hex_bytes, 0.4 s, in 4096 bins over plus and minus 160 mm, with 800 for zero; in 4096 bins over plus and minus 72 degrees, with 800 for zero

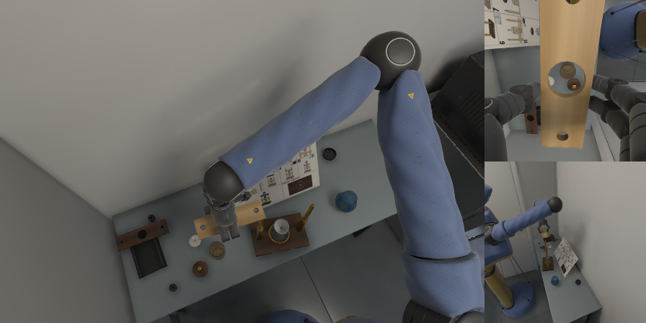R -68 950 283, -1 100 0, 32 0 -95, 58, tips 0 -40 176, 15 40 178, -15 40 178. Base. Camera 1342, -1 89 46, 100 1 0

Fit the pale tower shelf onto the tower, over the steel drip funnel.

CC386476280080187AB78800800800800800800800800800800800800
